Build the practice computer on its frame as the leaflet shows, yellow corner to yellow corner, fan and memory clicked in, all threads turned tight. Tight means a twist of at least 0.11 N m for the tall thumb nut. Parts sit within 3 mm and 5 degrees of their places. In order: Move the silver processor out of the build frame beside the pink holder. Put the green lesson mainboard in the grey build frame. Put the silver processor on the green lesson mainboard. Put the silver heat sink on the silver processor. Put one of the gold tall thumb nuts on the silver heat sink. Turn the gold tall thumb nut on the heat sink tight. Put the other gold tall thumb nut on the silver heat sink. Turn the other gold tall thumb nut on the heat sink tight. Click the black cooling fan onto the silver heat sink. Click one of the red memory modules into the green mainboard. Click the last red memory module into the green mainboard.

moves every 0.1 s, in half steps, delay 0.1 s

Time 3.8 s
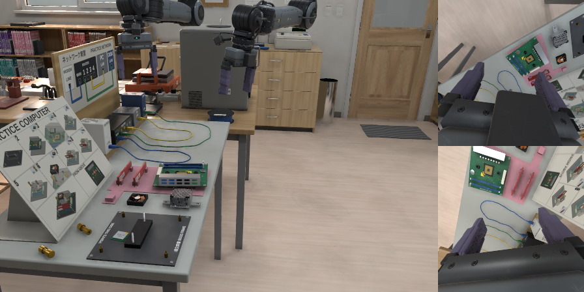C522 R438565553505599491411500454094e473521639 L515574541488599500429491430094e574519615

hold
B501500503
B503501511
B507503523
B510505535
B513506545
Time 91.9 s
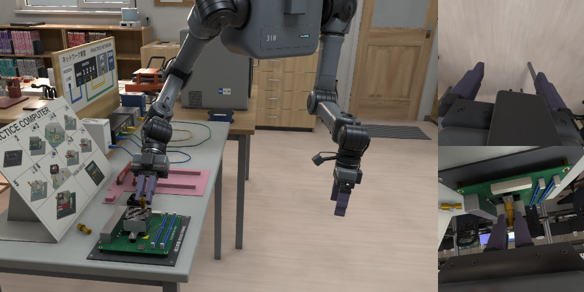C522 R454631468492560420599500490016e464572599 L591651501490599493483491402094e597596596

R500506500
hold
hold
R498502501502500499510
R498502501502500499507
hold
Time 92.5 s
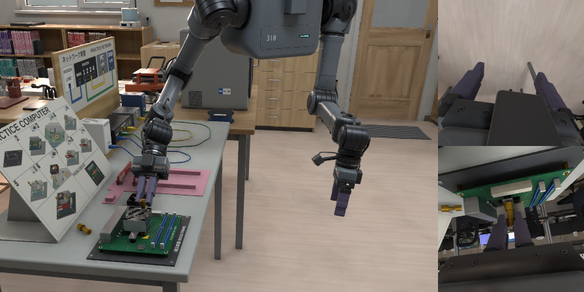C522 R454631468492560420599500490016e464572598 L592651501490599493483491402094e597596596

R498502501500502500500
hold
hold
R502498499506498500500
R502496499519498499500
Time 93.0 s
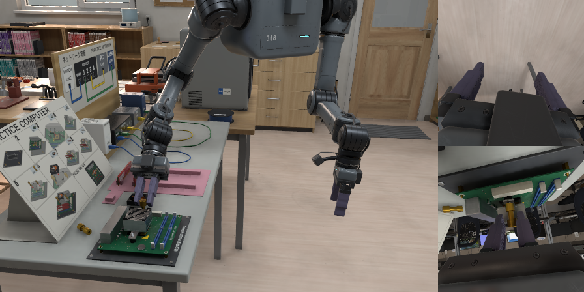C522 R454632469492561421599500489023e464572598 L591651501490599493483491402094e597596596

R499496498529500497500
R499498498533500496500
R500498500533500498500
R501498502533500498500
R500498500533500496500e435492420
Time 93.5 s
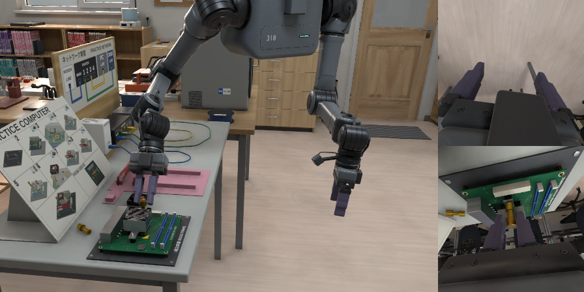C522 R454631469494580440599500490023e449571586 L591651501490599493483491402094e597596596

R499500498533500496500
R499500498533500496500
R500498500535500495500e445482391
R500498500535500497500e437460383
R499500498535500497500e439446382
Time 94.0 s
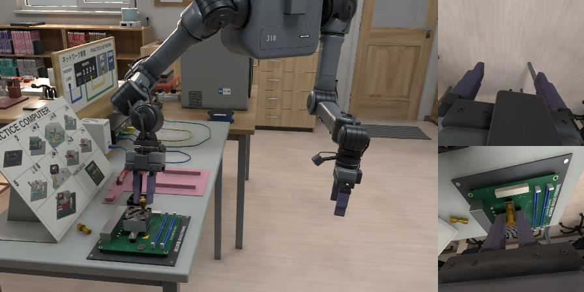C522 R454630468497594467599500490023e433566559 L592651501490599493483491402094e597596596

R500500500535500497500e448438389
R501500502535500495500e456426393
R501500502531500497500e468428407
R498500501523500498500e483448434
R500500500512500498500e491466461
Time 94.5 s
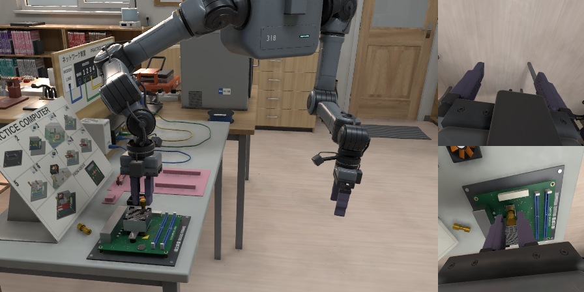C522 R454630468499600496599501490023e423549534 L591651501490599493483491402094e597596596

R501500502506500500500
Re496486489
hold
hold
hold
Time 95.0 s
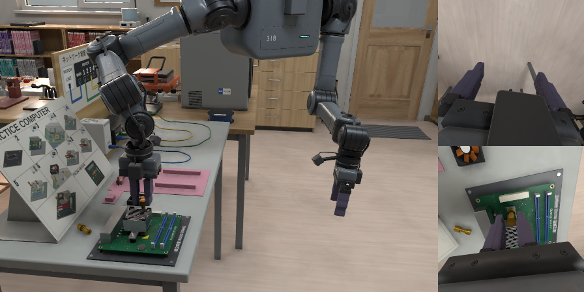C522 R454630468499600500599501490023e422546531 L591651501490599493483491402094e597597596

R501500502e497492499
R501498502499494498500e492478497
R501498502499458498500e488456485
R500500500500418500500
R502500499500402500500
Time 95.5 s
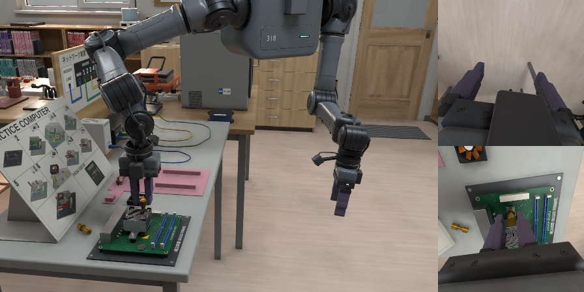C522 R454630469500600500599500512023e420538529 L591651501490599493483491402094e597596596

R503500501500400500500
R500500500500400500500e496474489
R498500501500400500500
R499498498500398500500e500500500
R500500500500400500500
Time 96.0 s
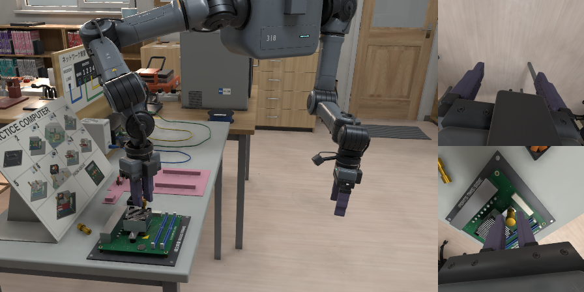C522 R454630469500600500547500588023e419534527 L591651501490599493483491402094e597596596

R501502502500400500500
R500500500500400500500e499496498
R500500500500400500500e502514506
R500500500500400500500
R501500502500400500500
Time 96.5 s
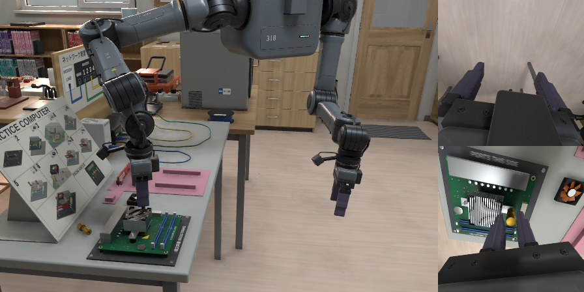C522 R454630469500600500455500589023e419535527 L591651501490599493483491402094e597596596

R500500500500398500500e500500500
R499500498500400500500
R500500500500400500500
R500500500500400500500e498506507
R500500500500398500500
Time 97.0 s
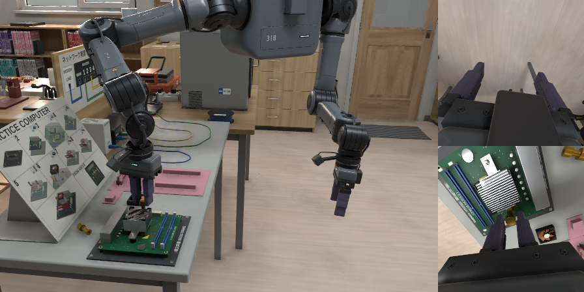C522 R454630469500600500400500504023e419534526 L591651501490599493483491402094e597596596

R501500502500400500500e499500503
R500498500500406500500e500508506
R500500500500442500500
hold
R500500500500498500500
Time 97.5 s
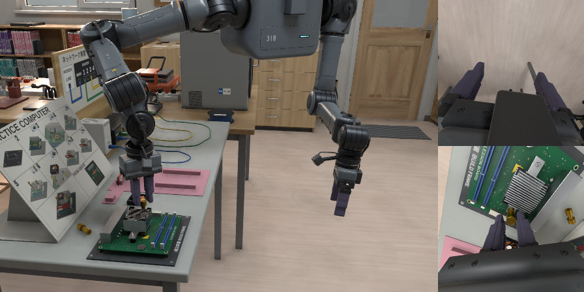C522 R454630469500600500418500443023e419535527 L591651501490599493483491402094e597596596

R499500498500500500477
hold
hold
hold
hold
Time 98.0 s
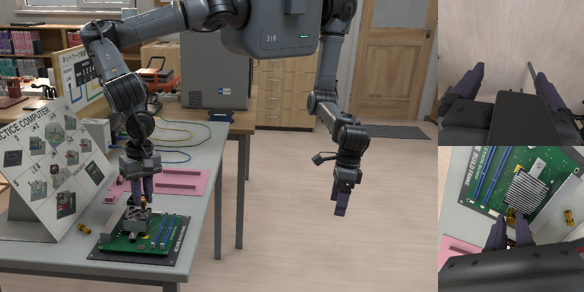C522 R454630469500600500418500443016e419535527 L591651501490599493483491402094e597596596

hold
R501500502499508498500
R501500502499542498500
R501500502500580500500
R500500500500598500500
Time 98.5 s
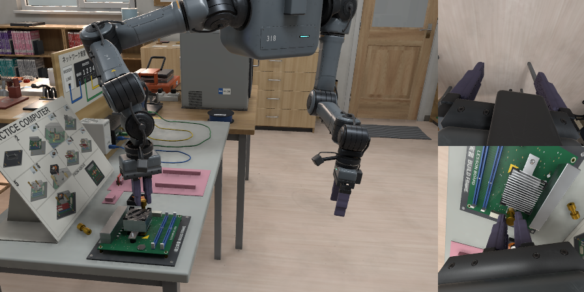C522 R454630469500600500404500472016e419537528 L591651501490599493483491402094e597597596

R500500500500602500500
R500500500500602500500e501498497
R500500500500602500500
R500500500500600500500e499494496
R500500500500602500500e497492497
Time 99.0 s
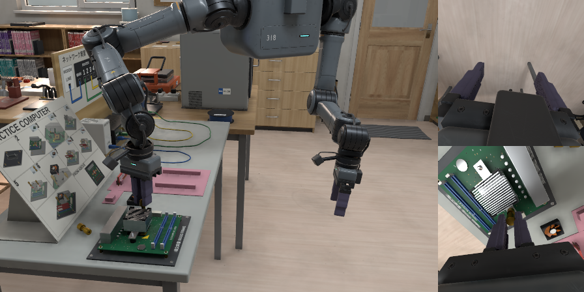C522 R454630468500600500423500564016e420539529 L592651501490599493483491402094e597596596

R500500500500602500500
R500500500500600500500e501502502
R500500500500600500500e497492499
R499500503500602500500
R499500503500602500500e498498501
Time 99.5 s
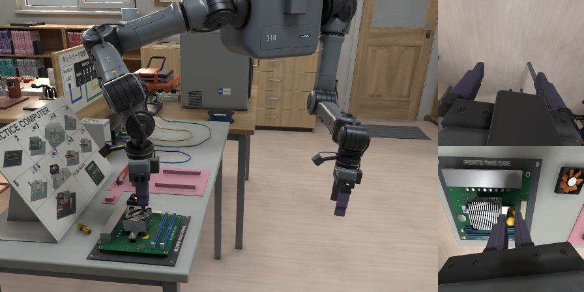C522 R454630468500600500509500600016e420539529 L591651501490599493483491402094e597596596

R499500503500600500500e499494498
R499500503500600500500
R499498503500602500500e500498500
R499498503500602500500e497490497
R499498503500602500500
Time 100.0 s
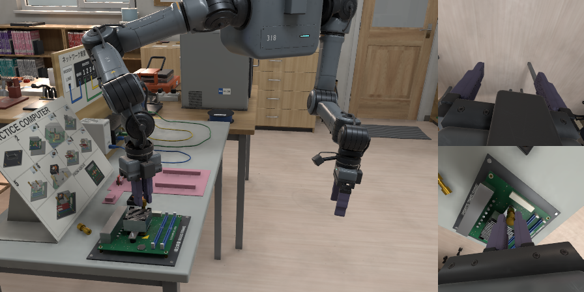C522 R454630468500600500587500549016e420538528 L592651501490599493483491402094e597596596

R499498503500602500500e500500500
R501498502502602499500e499496498
R501498502502602499500
R501498502500600500500e498496501
R501498502500600500500e497494499
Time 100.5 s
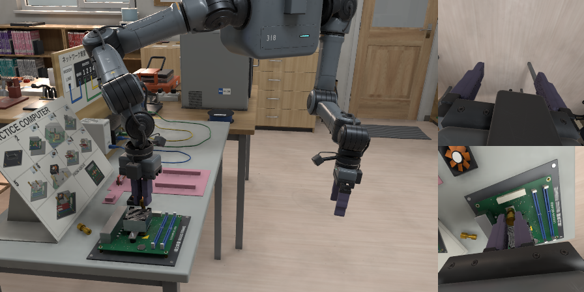C522 R454630468500600500590500456016e420539529 L591651501490599493483491402094e597596596

R501498502500594500500
R501498502500560500500e501508504
hold
hold
hold
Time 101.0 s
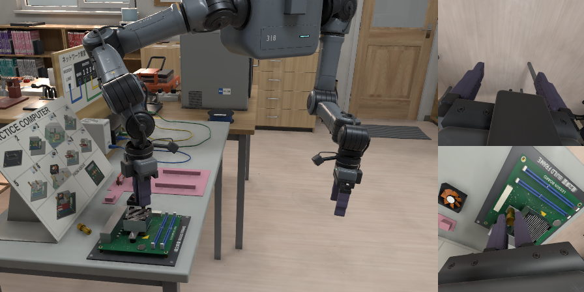C522 R454630468499600500561500421016e420540529 L591651501490599493483491402094e597596596

R501498502501500497510
R501498502501500497507
hold
R501498502500498500500
R501500502500492500500
R500500500500454500500
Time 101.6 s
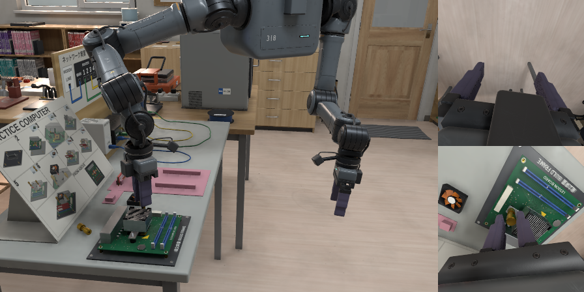C522 R454630469500600500562500421023e420540529 L591651501490599493483491402094e597596596

R500500500500412500500
R500500500500394500500e496476489
R500500500500392500500
R499500498500392500500
R499500498500392500500e499496498
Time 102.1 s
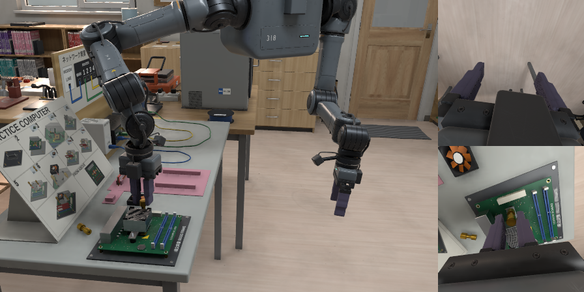C522 R454630469500600500600500505023e419535527 L591651501490599493483491402094e597596596

R500500500500392500500
R501500502500392500500
R500500500500392500500e499502503
R502500499500392500500
R501500502500392500500
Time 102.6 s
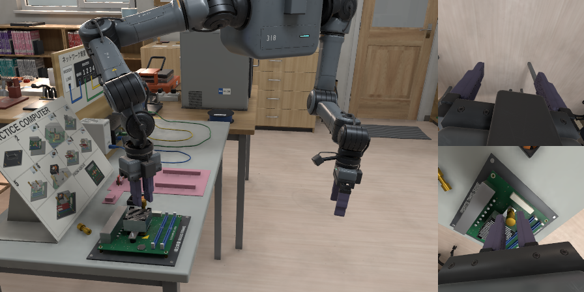C522 R454630469500600500556500583023e419534527 L591651501490599493483491402094e597597596

R500498500500392500500e500504504
R499500498500392500500
R500502500500392500500e501504502
R500500500500392500500
R500500500500392500500
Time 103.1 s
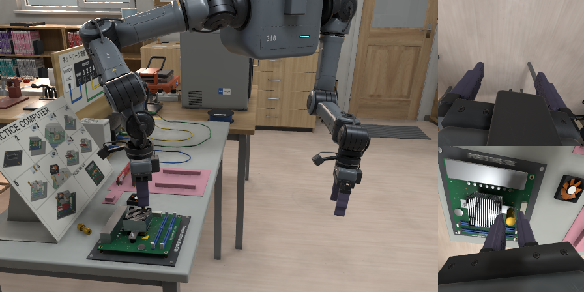C522 R454630469500600500448500585023e419534526 L591651501490599493483491402094e597596596

R500500500500392500500e501508504
R500500500500392500500
R501500502500392500500e499500503
R500498500500392500500e500504504
R499500498500392500500
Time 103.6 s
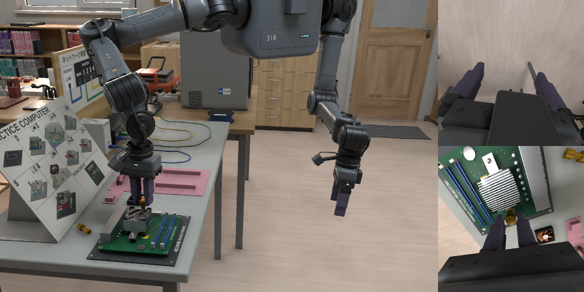C522 R454630469500600500400500509023e419535527 L591651501490599493483491402094e597596596

R500500500500392500500e500500500
R500500500500392500500e500506504
R500500500500392500500
R500500500500392500500e501502502
R500500500500392500500
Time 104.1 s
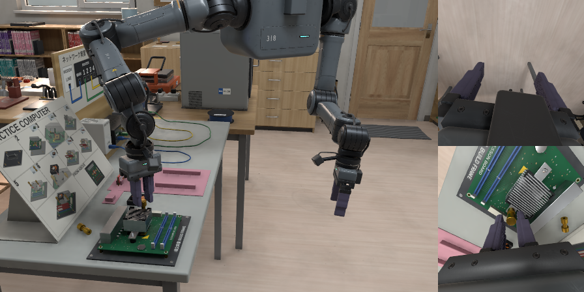C522 R454630469500600500450500414023e419535527 L591651501490599493483491402094e597596596

R500500500500392500500
R500500500500400500500
R500500500500438500500
R500500500500478500500
hold
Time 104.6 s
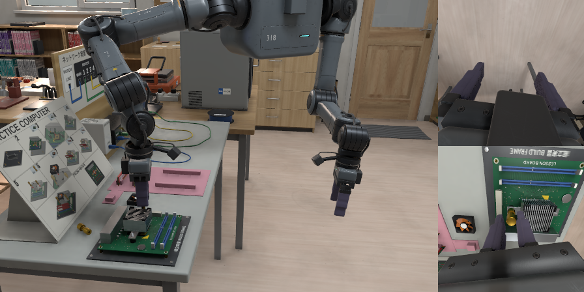C522 R454630469500600500516500401023e419532526 L591651501490599493483491402094e597596596

R500500500500502500477
hold
hold
hold
hold
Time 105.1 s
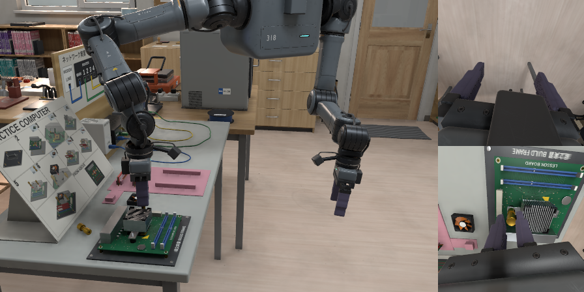C522 R454630468500600500516500401016e419532526 L591651501490599493483491402094e597596596

hold
R499500503502506499500
R499500503502546499500
R499500503500588500500
R499500503500604500500
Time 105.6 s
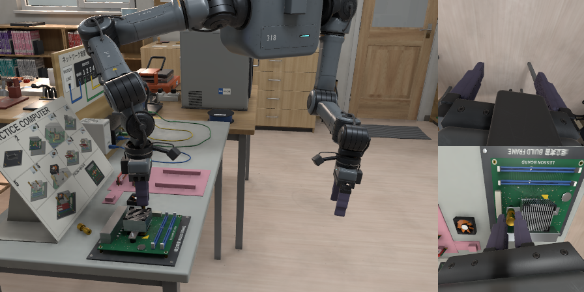C522 R454630468500600500492500400016e419534527 L592651501490599493483491402094e597596596

R499500503500608500500
R499500503500608500500
R499500503502608499500
R499500503502608499500e500502500
R499500503500608500500
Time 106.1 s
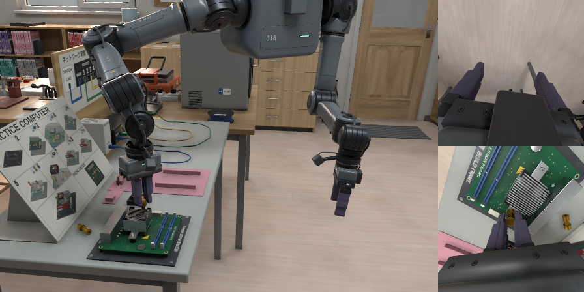C522 R454630468500600500407500465016e420539529 L592651501490599493483491402094e597596596

R499500503500608500500e500500500
R501500502502610499500e498490494
R501500502502610499500
R501500504502608499500e500500500
R501500504500608500500e499492496
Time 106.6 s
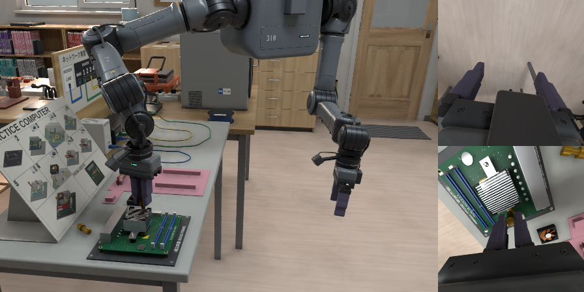C522 R454630468500600500416500554016e420539529 L591651501490599493483491402094e597596596

R501500502500608500500
R501500502502608499500e499498498
R501500502502608499500e499494496
R501500502500608500500e501502502
R501500502500608500500e499496498
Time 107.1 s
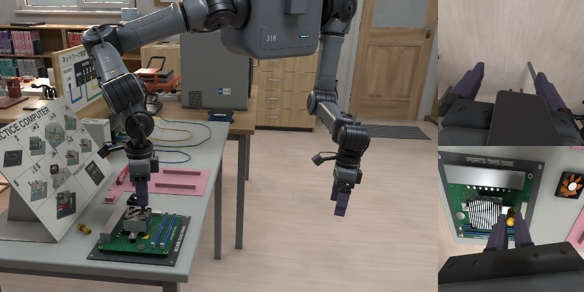C522 R454630468500600500504500600016e420539529 L591651501490599493483491402094e597596596

R501500502500608500500
R501500502500608500500e500500500
R501500502500608500500e499492496
R501500502500608500500
R501500502500608500500e501504502
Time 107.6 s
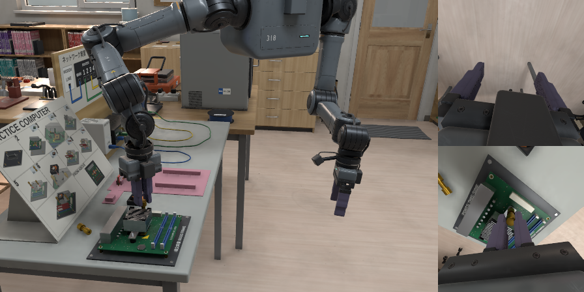C522 R454630469500600500588500548016e420539529 L591651501490599493483491402094e597596596

R501500502500608500500e499496498
R500500500500608500500
R500498500500608500500e498496501
R500498500499610498500e497492499
R500498500499600498500
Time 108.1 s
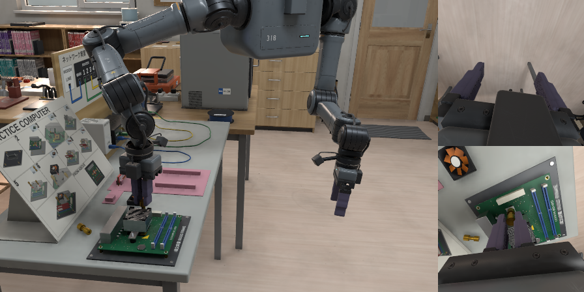C522 R454630469500600500586500449016e420539528 L592651501490599493483491402094e597596596

R500498500500562500500
R500498500500522500500
hold
hold
hold
